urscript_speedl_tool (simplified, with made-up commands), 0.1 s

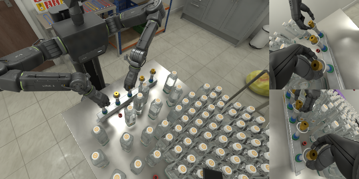R -167 654 360, -16 99 3, 97 16 -16, 36, tips 12 15 104, 20 63 106, 5 64 105, -8 34 52, -18 33 47. L -13 656 485, 8 99 13, 47 -15 87, 36, tips 14 -15 105, 21 -64 105, 5 -64 106, -8 -34 52, -18 -33 46. Base. Camera 823, 2 82 57, 100 -3 0

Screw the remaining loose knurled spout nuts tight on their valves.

right: speedl(in_tool([0.000, 0.000, 0.000, -0.02, -0.31, -1.92]), a=5)
right: rq_move(140)
right: set_thumb([0.000, 0.000, 0.000])
right: set_index([0.000, 0.000, 0.000])
right: set_middle([0.000, 0.000, 0.000])
right: set_ring([0.003, -0.006, 0.009])
right: set_little([0.000, 0.000, 0.000])
left: speedl(in_tool([-0.005, 0.006, 0.001, -0.08, 0.25, -2.02]), a=5)
left: rq_move(141)
left: set_thumb([0.000, 0.000, 0.000])
left: set_index([-0.010, 0.002, 0.000])
left: set_middle([0.000, 0.000, 0.000])
left: set_ring([0.003, -0.004, 0.009])
left: set_little([0.000, 0.000, 0.000])
set_base([0.000, 0.000, 0.00])
